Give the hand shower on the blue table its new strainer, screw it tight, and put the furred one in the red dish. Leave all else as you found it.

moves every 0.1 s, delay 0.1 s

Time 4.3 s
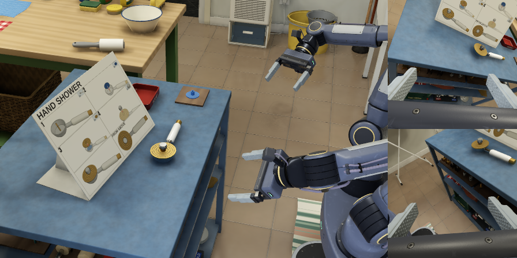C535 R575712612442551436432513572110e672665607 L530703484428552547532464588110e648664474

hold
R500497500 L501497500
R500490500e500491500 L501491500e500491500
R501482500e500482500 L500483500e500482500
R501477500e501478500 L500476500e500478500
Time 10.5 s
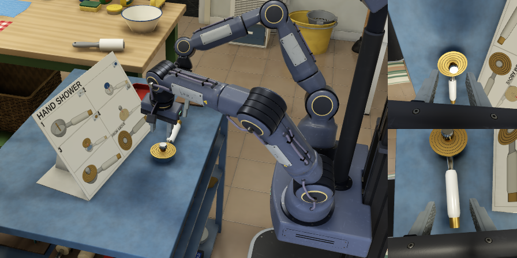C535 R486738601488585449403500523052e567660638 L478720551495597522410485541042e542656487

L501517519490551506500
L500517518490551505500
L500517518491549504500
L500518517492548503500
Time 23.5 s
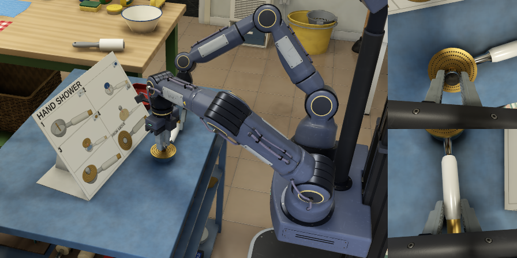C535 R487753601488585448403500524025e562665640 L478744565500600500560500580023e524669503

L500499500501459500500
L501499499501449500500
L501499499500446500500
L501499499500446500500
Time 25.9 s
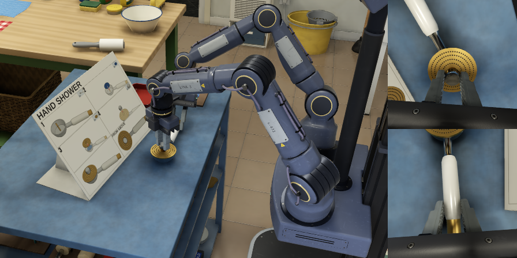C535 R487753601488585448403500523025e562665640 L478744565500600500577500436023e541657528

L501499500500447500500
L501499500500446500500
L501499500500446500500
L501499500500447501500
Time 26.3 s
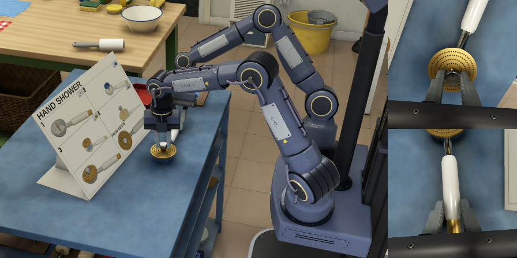C535 R487753601488585448403500523025e562665640 L478744565500600500599500512023e544657534

L501499500500445501500
L500499500500445500500
L500499499500449500500
L501499499500467500500e506505517
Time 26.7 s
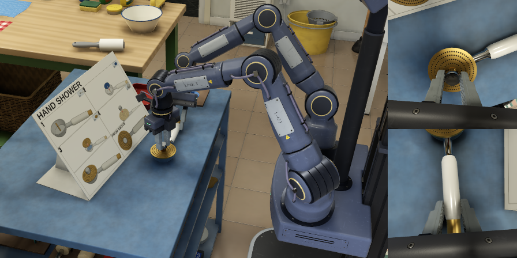C535 R487753601488585448403500524025e562665640 L478744565500600500560500580023e547658541

L501499499500487500500
hold
hold
L500499499500501500511
hold
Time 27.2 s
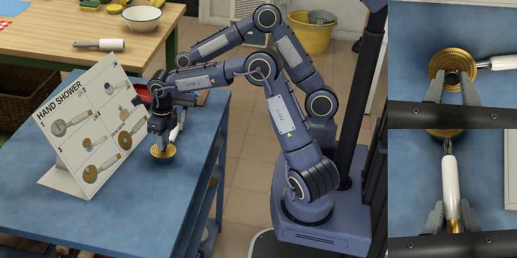C535 R487753601488585448403500524025e562665640 L478744565500600500542500591023e549659545

hold
hold
L501500500500502500500
L501500500500520500500
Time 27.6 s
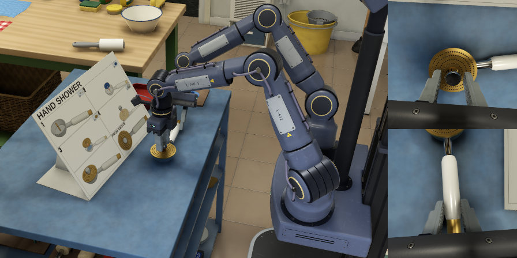C535 R487753601488585449403500524025e562665640 L478744565500600500543500590034e549659545

L501499500500541500500
L501499499500552501500
L501499499500554501500
L501499499500554500500
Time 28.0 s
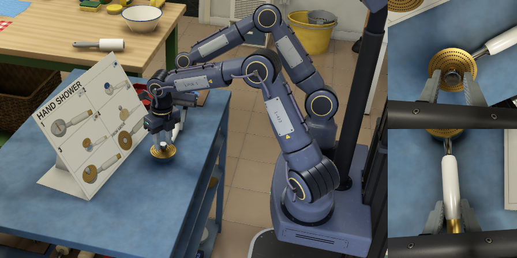C535 R487753601488585449403500524025e562665640 L478744565500600500581500558034e547657541

L501500499500554500500
L501500499500555500500
L501499500500554500500
L501499500500555500500
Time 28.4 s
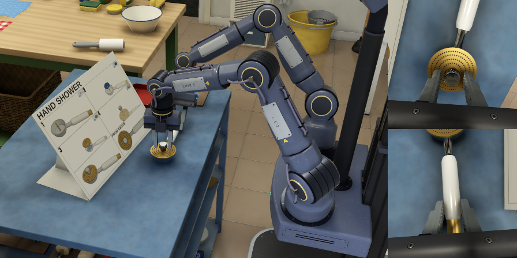C535 R487753601488585449403500524025e562665640 L478744565500600500598500481034e544656534

L501499500500554500500
L501499499500554500500
L500499499500554500500
L501500500500554500500
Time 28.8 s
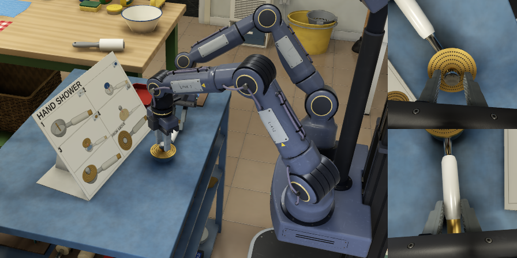C535 R487753601488585449403500524025e562665640 L478743565499600500554501416034e541656527

L501500500500553500500
L501499499500554500500
L500499499500554500500
L501499500500554500500
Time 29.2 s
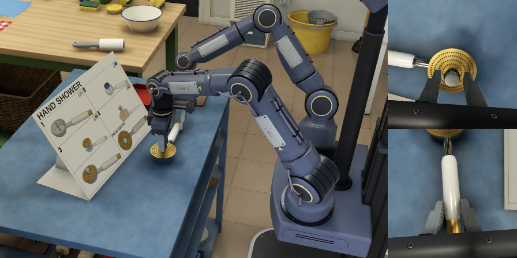C535 R487753601488585449403500524025e562665640 L478744565500600500476500403034e538657522

L501500500500554500500
L501500500500554500500
L501499500500554500500
L501499500500554501500
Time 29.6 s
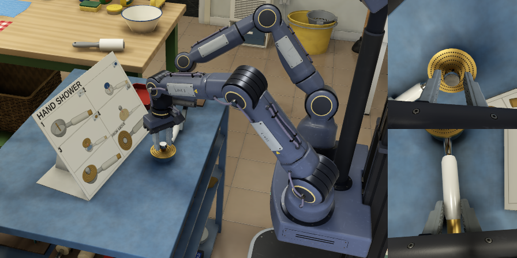C535 R487753601488585449403500524025e562665640 L478744565500600500413500451034e534659517

L500499499500554501500
L500500499500554500500
L501500500500554500500
L501499500500555500500
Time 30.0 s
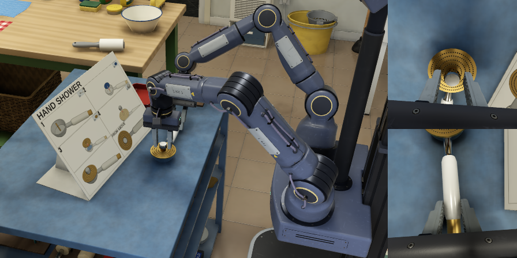C535 R487753601488585449403500524025e562665640 L478744565500600500404500528034e531661512

L501499500500555500500
L501500500500555500500
L501500500500555500500
L501499499500553500500
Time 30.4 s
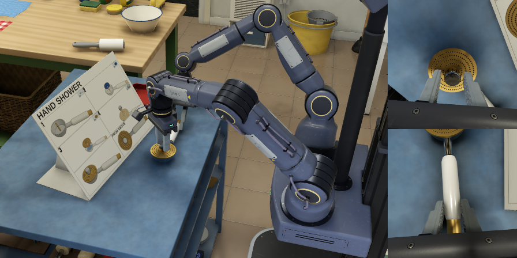C535 R487753601488585448403500524025e562665640 L478744565500600500456500590034e528664508

L500499499500554501500
L501499500500555500500
L501500500500551500500
L501500500500534500500
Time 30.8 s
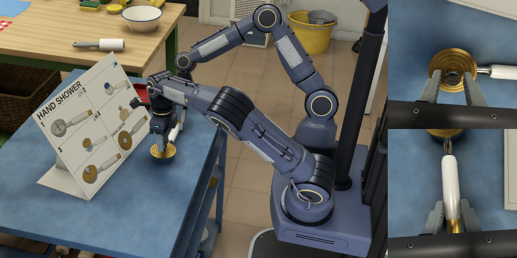C535 R487753601488585449403500524025e562665640 L478744565500600500534500594034e525667505

L501500499500513500500
L501499500
hold
L501499500500499500465
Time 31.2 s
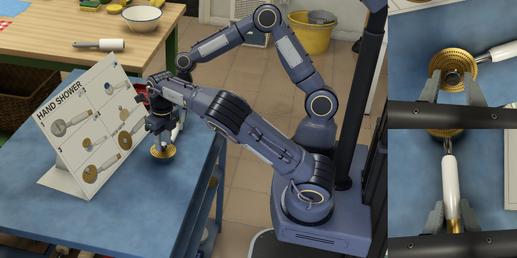C535 R487753601488585449403500524025e562665640 L478744565500600500561500579034e524668504

hold
hold
hold
hold
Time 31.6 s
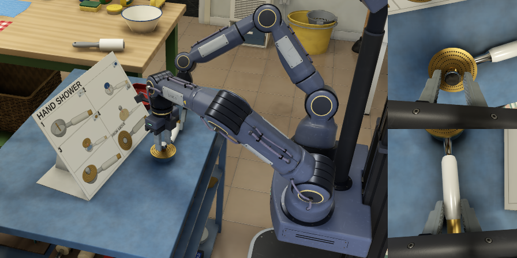C535 R487753601488585448403500524025e562665640 L478744565500600500561500580027e524668504

hold
L500499500500498500500
L500499500500480500500
L500499500500459500500
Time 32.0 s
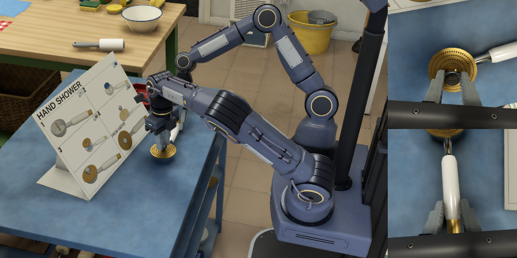C535 R487753601488585448403500524025e562665640 L478744565500600500557500582024e524668504

L501499499500448501500
L501499499500446501500
L500499499500445500500
L500499499500445500500
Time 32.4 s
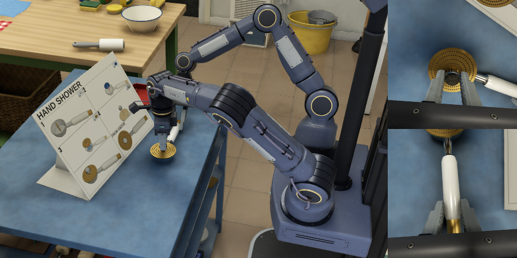C535 R487753601487585449403500524025e562665640 L478744565500600500484500599024e527665507

L500499499500445501500
L500499499500446501500
L501499499500446500500
L501499499500447500500
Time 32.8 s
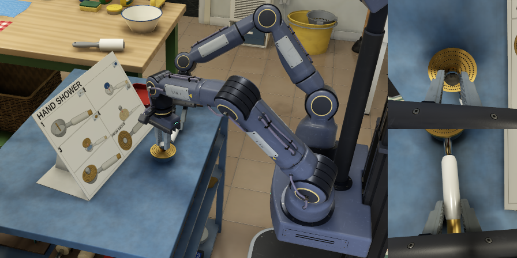C535 R487753601487585449403500524025e562665640 L478744565500600500417500556024e530662511

L501499499500446500500
L501499499500445500500
L501499499500446500500
L501499499500445500500
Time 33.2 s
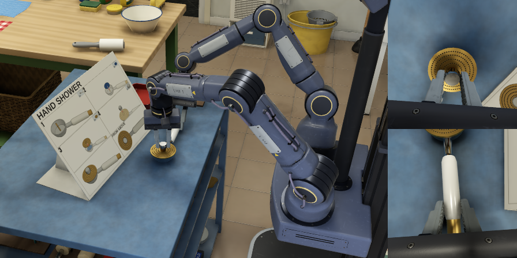C535 R486753601488585448403500524025e562665640 L478744565500600501402500479024e533660515

L501499499500446500500
L501499499500446500500
L501499499500446500500
L501499499500447500500
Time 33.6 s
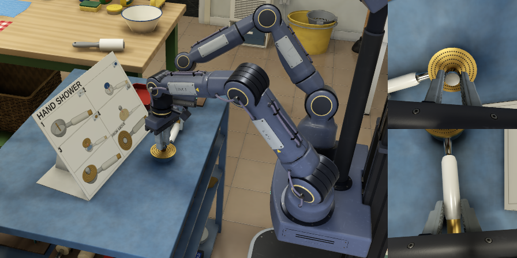C535 R486753601488585448403500523025e562665640 L478743565500600500449500414024e536658519

L501499499500447500500
L501499499500446500500
L501499499500446500500
L501499499500446500500
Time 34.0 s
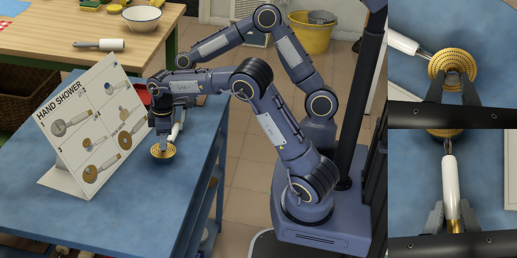C535 R486753601488585448403500523025e562665640 L478743565500600500526500404024e539657524

L501499500500446500500
L501499500500446500500
L501499500500446500500
L501499500500446500500
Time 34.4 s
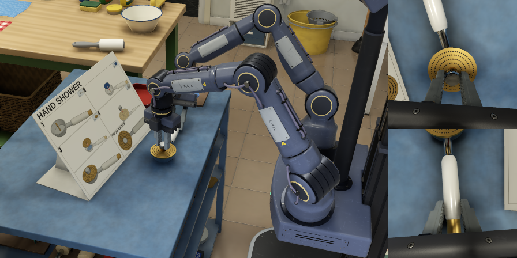C535 R486753601488585448403500523025e562665640 L478743565500600500588500453024e542656530

L501499500500445500500
L501499500500445500500
L501499500500446500500
L500499500500446500500
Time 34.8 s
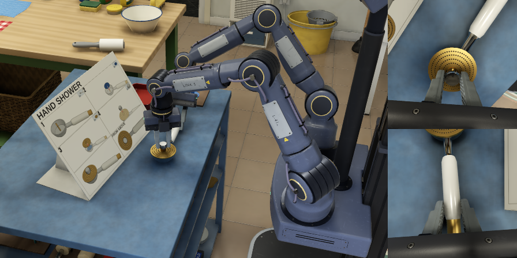C535 R486753601488585448403500523025e562665640 L478743565500600500595500532024e545657537

L500499500500447501500
L501499500500448501500e508506521
L501499499500467500500
L501499499500487500500
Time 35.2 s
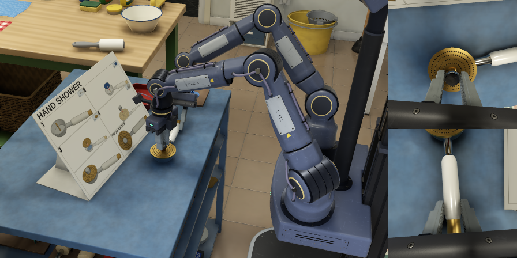C535 R486753601487585449403500524025e562665640 L478743565500600500547500588024e549658544

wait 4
L500499499
hold
hold
L500499499500500501511
hold
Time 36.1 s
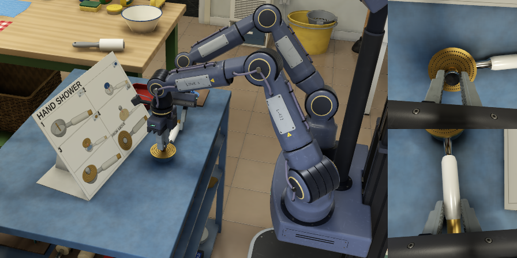C535 R487753601488585449403500524025e562665640 L478743565500600500543500591024e549659546

hold
hold
hold
hold
L501500499500510500500
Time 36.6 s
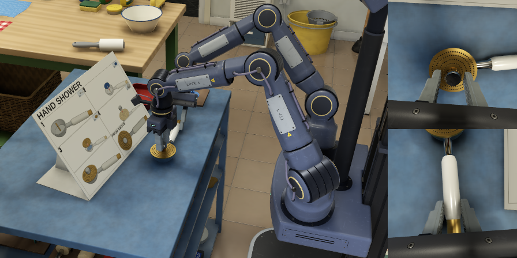C535 R487753601487585449403500524025e562665640 L477743565499600500542500591035e549659545

L501500499500531500500
L501499499500547500500
L501499500500552500500
L501499499500553500500
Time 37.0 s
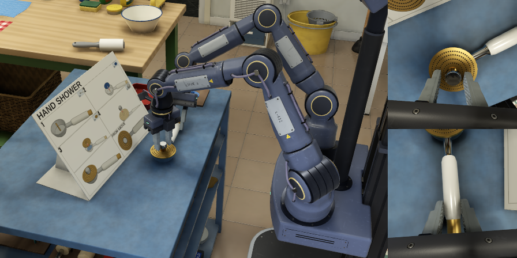C535 R487753601487585449403500524025e562665640 L478743565500600500581500559035e548658542

L501499499500553500500
L501499500500553500500
L501499500500553500500
L500499499500552500500
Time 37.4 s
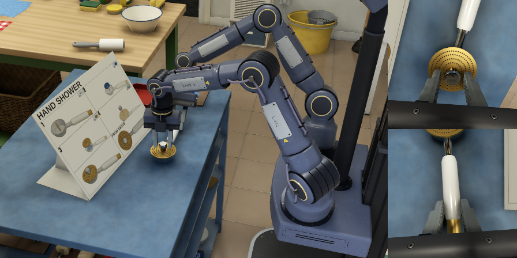C535 R487753601488585449403500524025e562665640 L478743565499600500599501483035e545656535

L501500499500553500500
L501500500500554500500
L501499500500552500500
L501499499500552500500
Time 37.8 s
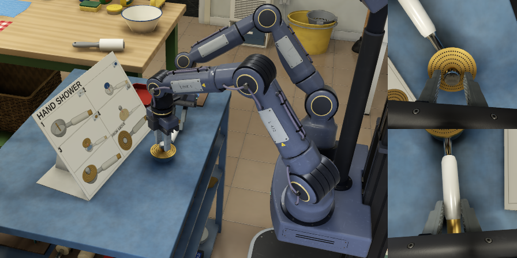C535 R487753601488585449403500524025e562665640 L478743565499600500557501418035e542656528

L501499499500553500500
L501500500499553500500
L500499500500553500500
L500499500500553500500
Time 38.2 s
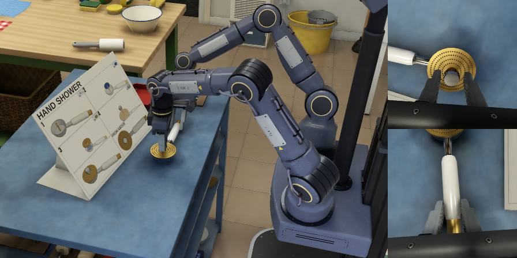C535 R487753601488585449403500524025e562665640 L478743565500600500482500402035e539657523

L501499499500552500500
L501500500500552500500
L501500500500553500500
L501499500500554500500
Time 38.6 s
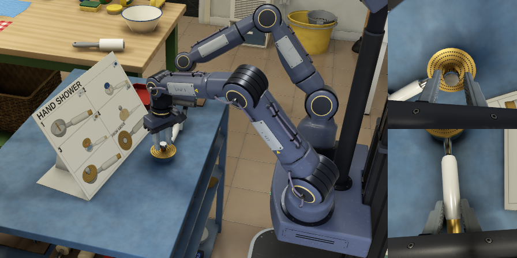C535 R487753601488585449403500524025e562665640 L477743565500600500417500444035e535658518

L501499499500552500500
L500499499500553500500e494504494
L501500500500552500500
L501500500500554500500
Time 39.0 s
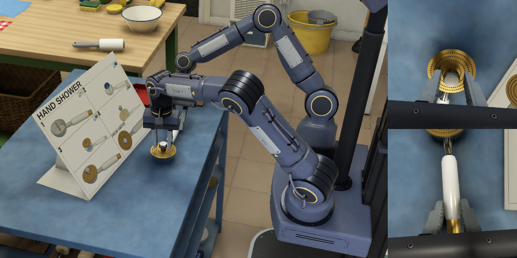C535 R487753601488585449403500524025e562665640 L477743565500600500402500519035e533660514

L501500499500554500500
L501499500500554501500
L501499500500554501500
L501499499500553500500
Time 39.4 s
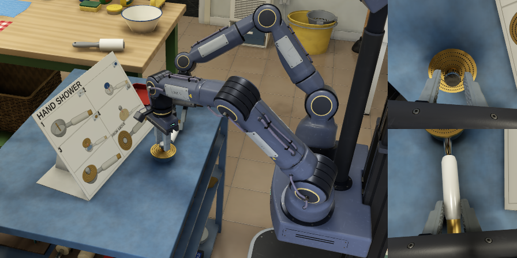C535 R487753601488585449403500524025e562665640 L478743565500600500445500584035e530662510

L501500500500553500500
L500500500500552500500
L501500500500553500500
L501499499500543500500
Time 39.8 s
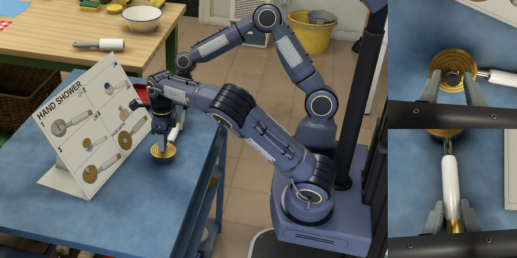C535 R487753601488585449403500524025e562665640 L477743565500600500521500598035e527665507

L501499500500523500500
hold
hold
hold
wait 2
